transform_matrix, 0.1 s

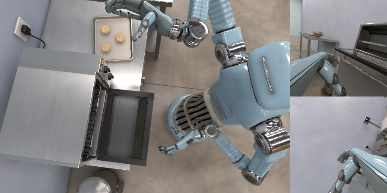R 430 -327 1550, 93 33 17, 32 -94 7, 108, tips 16 23 126, 25 155 127, 7 155 127, -11 156 122, -28 156 103. L 366 68 964, 47 -62 -63, -83 -55 -7, 108, tips 16 -23 126, 25 -155 127, 6 -155 127, -11 -156 122, -28 -156 103. Camera 480 26 2092, -7 -19 -98, -94 33 0
right matrix: -0.187 0.320 0.929 0.430 0.009 -0.945 0.328 -0.327 0.982 0.070 0.174 1.550; gripper: 0.108; thumb: 0.016 0.023 0.126; index: 0.025 0.155 0.127; middle: 0.007 0.155 0.127; ring: -0.011 0.156 0.122; little: -0.028 0.156 0.103
left matrix: 0.306 -0.830 0.466 0.366 -0.556 -0.554 -0.620 0.068 0.772 -0.070 -0.631 0.964; gripper: 0.108; thumb: 0.016 -0.023 0.126; index: 0.025 -0.155 0.127; middle: 0.006 -0.155 0.127; ring: -0.011 -0.156 0.122; little: -0.028 -0.156 0.103

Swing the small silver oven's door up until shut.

right matrix: -0.187 0.320 0.929 0.431 0.010 -0.945 0.328 -0.327 0.982 0.070 0.174 1.550
left matrix: 0.307 -0.830 0.467 0.370 -0.557 -0.554 -0.619 0.066 0.772 -0.070 -0.632 0.961
